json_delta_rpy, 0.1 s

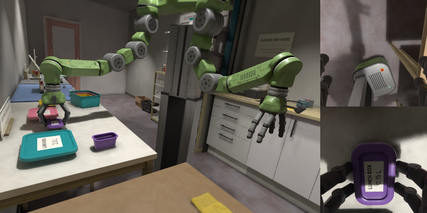R 600 -266 37, 0 0 -100, -94 34 0, 57, tips 19 -36 146, 18 38 146, -18 37 146, -18 -36 146. L 215 552 135, 0 0 -100, 92 -40 0, 126, tips 18 74 147, 18 -74 147, -18 -74 147, -18 74 147. Base. Camera 956 564 357, -80 -55 -24, -58 81 10

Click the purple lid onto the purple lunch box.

{"right": {"position": {"x": -1.4, "y": 3.2, "z": 9.4}, "rotation": {"roll": 0.0, "pitch": 0.1, "yaw": -2.0}, "grip": 0.34}}
